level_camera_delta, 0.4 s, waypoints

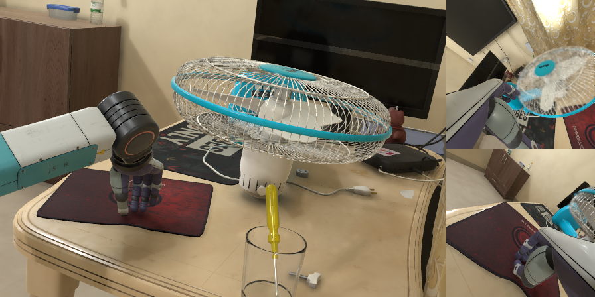R -121 388 862, 1 100 9, 4 -9 100, 5, tips 16 43 117, 21 60 121, 4 66 122, -12 65 120, -28 67 108. L -103 21 1080, 0 100 0, -92 0 -40, 93, tips 15 10 122, 21 -103 119, 4 -105 123, -13 -106 119, -28 -102 98. Camera 402, 3 29 96, 99 -12 0

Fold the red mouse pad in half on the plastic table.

R500500501501500500505t499494505i500501502m500493501r500495500l500495500 L500500500
